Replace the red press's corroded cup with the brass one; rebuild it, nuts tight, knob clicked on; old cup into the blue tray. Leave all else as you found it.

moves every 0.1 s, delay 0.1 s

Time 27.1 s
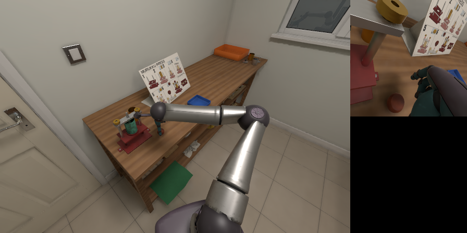C544 R480647382502600500492500600072t515488623i515606624m506544575r490540566l478539559e571588335

R500498499t500511502i500495502
R500490498503499502500i500489502
R499480498507498505500t500514500i500489501
R498466495512497508500t500510500i500488500e516493487
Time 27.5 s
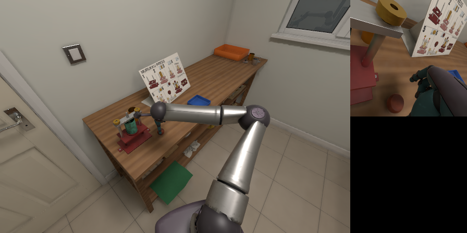C544 R480645382499600503492497600055t515500625i515595626m506544574r490540566l478539559e572587334

R494454493515495510500t500509500i500490500e517492485
R487445489516494511500t500512500i500489500e513489485
R479441486516493510500t500511500i500489500e504485488
R469442483512493506500t500510500i500490500e490481495
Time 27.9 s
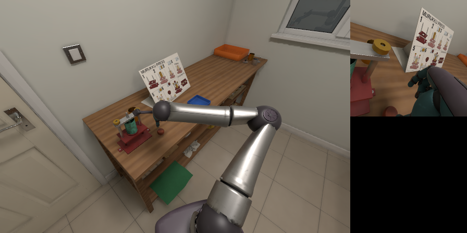C544 R476628380487597521487478597034t515514625i515581626m506544574r490540566l478539559e576583329

R461446480507493503500t500501500i500497500e476478502
R453453477503493500500t501507499i501492499m500500498r500500498l501500499e464476507
R447460474500493498500t500499500i500498500m501500500r500500501l501500500e456476509
R443468473496492495500t500506499i500492499m500500499r500500499e445478511
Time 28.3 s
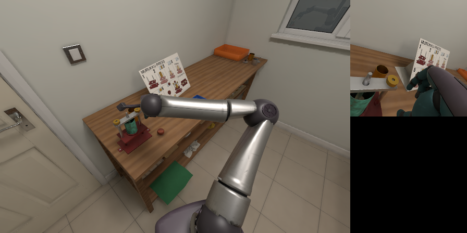C544 R458610372484596525478472594025t515519624i516573625m506543573r490540566l479539559e566575330

R440476472491492492500t499500500i499501500m500500501r500500501l500500501e436481512
R441486474486493489500e431487512
R445496476484494488500e431493511
R458506482486495490500t500499500e445501510
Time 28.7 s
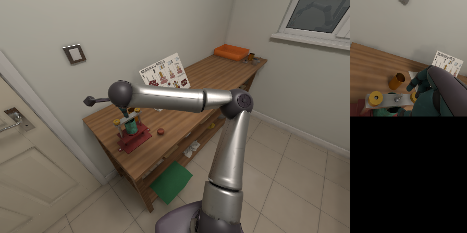C544 R441605364493599511469488594024t515520624i515574625m506543574r490540566l479539560e544570334

R473511488489496493500
R488510494493498496500
R496505497497499498500
hold
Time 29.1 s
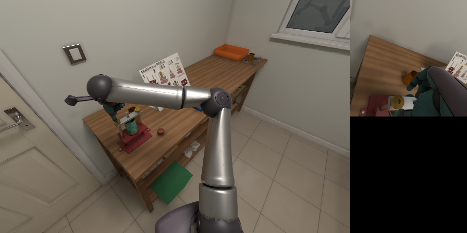C544 R434609361500600500465500594024t515519624i515574625m506544574r490540566l479539560e534571336

hold
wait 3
R502499500
R503499500
hold
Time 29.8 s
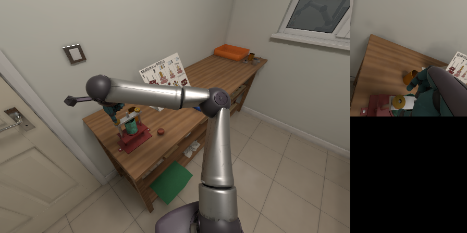C544 R434609361500600500465500594024t515519624i515574625m506544574r490540566l479539560e534571336

hold
hold
R501507499
R501516499
R502520499
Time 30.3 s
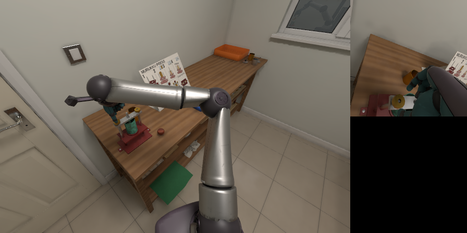C544 R434611361500600500465500594024t515519624i515574625m506544574r490540566l479539560e534572337

R502518498e503508505
R504511491e504505503
R505505484
R500501482
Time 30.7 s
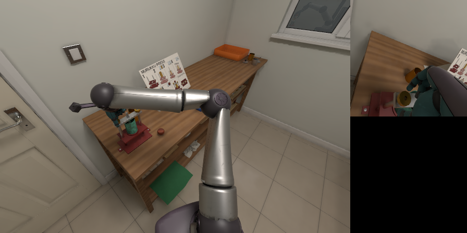C544 R435616360500600500465500594024t515519624i515574625m506544574r490540566l479539560e536573337

R494500484
R491500485i501494500
R494499484i501490500
R502498485i502488499
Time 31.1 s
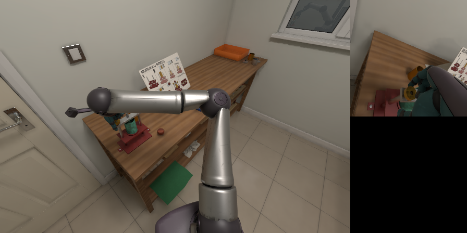C544 R433616355500600501465499594029t515519624i514583626m506544574r490540566l479539560e533571336

R509499486i501486499
R516499491i500485498e513501500
R521499496i499487498
R524499504i499492499
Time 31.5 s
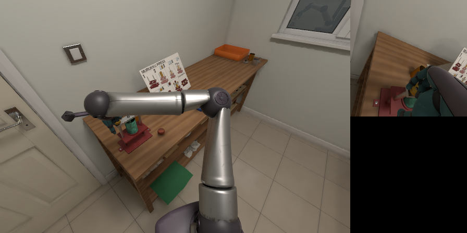C544 R435616351500600501464499593023t515519624i517570625m506544574r490540566l479539560e537571336

R521499508i498500500
R515500511i498505501
R508500512i498507501
R501500512i499508501
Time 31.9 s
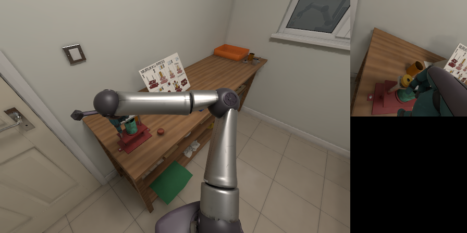C544 R441616354500600500465500594021t515519624i515567624m506544574r490540566l479539560e541571336

R494499511i499508501e493505505
R487499507i499508501
R482499502i499508501
R479499496i500506501
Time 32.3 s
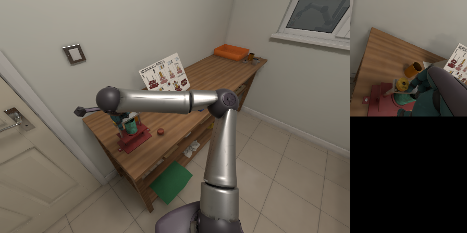C544 R438616357500600500466500594026t515519624i513577625m506544574r490540566l479539560e538573337

R480499490i501501500
R485499486i502496500
R492499484i502492500
R501498485i502490500e499500500
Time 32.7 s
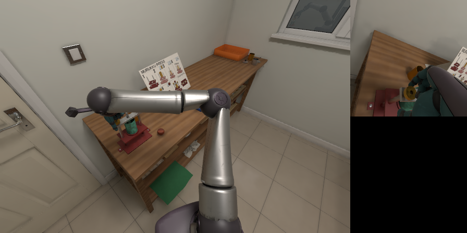C544 R433616354500600500466500594030t515519624i514584626m506544574r490540566l479539560e533571336

R508498486i502488499
R516499490i501487499
R521499495i500486499
R524499502i498489499
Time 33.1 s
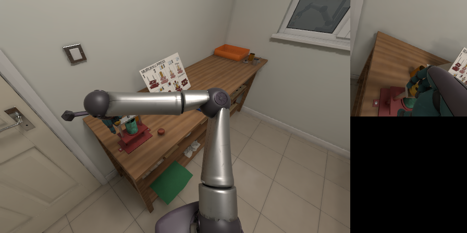C544 R436616351500600500464499593024t515519624i519572625m506544574r490540566l479539560e537571336

R524499509i497495499
R517500512i498503500
R509500513i497506501
R500500512i498507501e499506504
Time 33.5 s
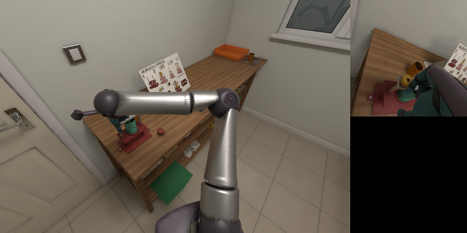C544 R441616354500600500465500594021t515519624i516566624m506544574r490540566l479539560e541571336

R493499510i498508501
R487500506i499506500
R484499502i499507500
R485499499i500505500
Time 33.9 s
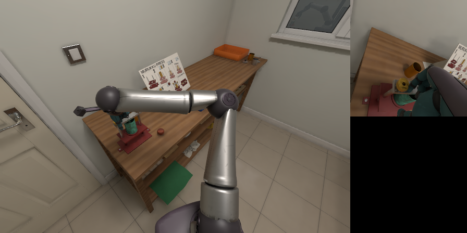C544 R439616357500600500466500594024t515519624i514574625m506544574r490540566l479539560e538572337

hold
hold
Ri502495500
Ri502493500
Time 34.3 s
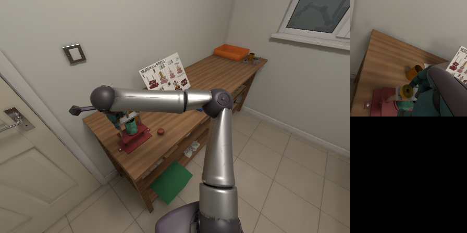C544 R436616357500600500466500594028t515519624i513581625m506544574r490540566l479539560e536572337

Ri502492500
Ri502491500
Ri503490500
R497499495i503489500
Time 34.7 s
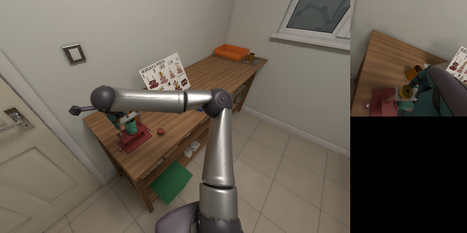C544 R436616357500600500466500594028t515519624i514580626m506544574r490540566l479539560e536572337

R492499491i502488499
R489499487i502487499
R490499484i502485498
R497499483i502484498e495500500
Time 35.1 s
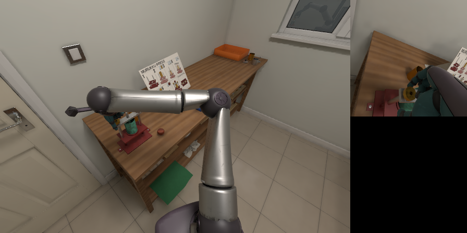C544 R433615355500600501466499594028t515519624i516579626m506544574r490540566l479539560e534571336

R506499484i501484498
R514499488i500487498
R519499494i499495499
R520500499i499501500
